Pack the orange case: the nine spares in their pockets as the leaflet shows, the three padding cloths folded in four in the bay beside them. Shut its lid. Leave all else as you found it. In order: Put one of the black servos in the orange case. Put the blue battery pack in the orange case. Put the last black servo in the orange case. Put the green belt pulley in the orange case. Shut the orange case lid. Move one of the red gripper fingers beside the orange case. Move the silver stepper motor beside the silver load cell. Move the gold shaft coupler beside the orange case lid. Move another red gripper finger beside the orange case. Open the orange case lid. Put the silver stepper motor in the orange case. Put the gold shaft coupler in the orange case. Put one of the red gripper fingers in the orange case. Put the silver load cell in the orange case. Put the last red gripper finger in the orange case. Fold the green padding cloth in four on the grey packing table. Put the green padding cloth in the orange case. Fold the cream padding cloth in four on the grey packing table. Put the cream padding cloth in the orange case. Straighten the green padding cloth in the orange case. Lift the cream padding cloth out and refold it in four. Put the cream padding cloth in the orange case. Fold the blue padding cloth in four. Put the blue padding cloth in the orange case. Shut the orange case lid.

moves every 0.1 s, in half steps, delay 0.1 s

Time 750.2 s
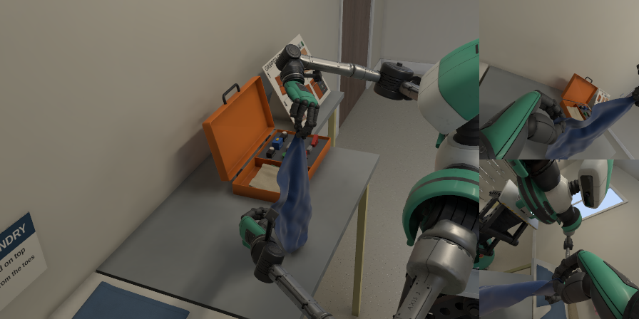C531 R527671567474586456554475419000t516543622i523555624m506554623r490543556l478542551e600659619 L502705524548528583586502449000t517457622i523444624m506446624r490457556l478458551e547692402

R498516513497500505500 L492468488477504518500
R498516511499500504500 L492468488477502518500
R498516511499500504500 L492468488477502518500
R497516509497502505500 L493468492477500518500
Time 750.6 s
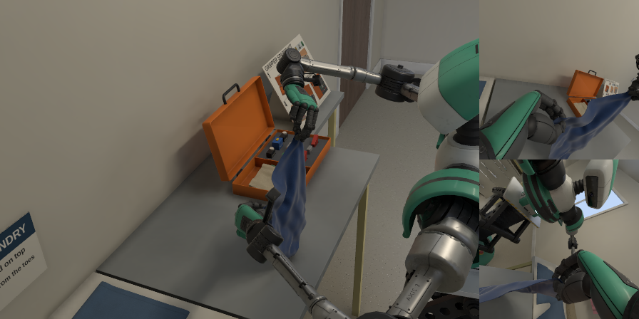C531 R527675569471584455555476420000t516543622i523555624m506554623r490543556l478542551e602661619 L500699522545547575585504447000t517457622i523444624m506446624r490457556l478458551e544683400

R497516509 L493470492479498518500
R494516508497500503500 L496468495479494518500
R494516506497500505500 L498470494479492518500
R495518504 L497468497479488520500
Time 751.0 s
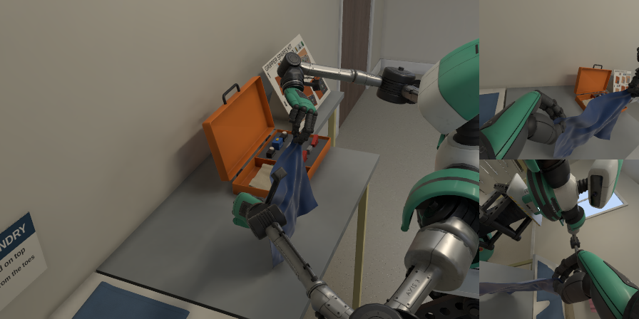C531 R526678571468583453555476420000t516543622i523555624m506554623r490543556l478542551e603663620 L499694520537564568585507448000t517457622i523444624m506446624r490457556l478458551e542678400

R495518504499502504500 L497468497479488520500
R495518504e505502503 L499468498479488518500
R495518504497500505500e505502503 L499470496480488517500
R495514504 L497474497482490516500
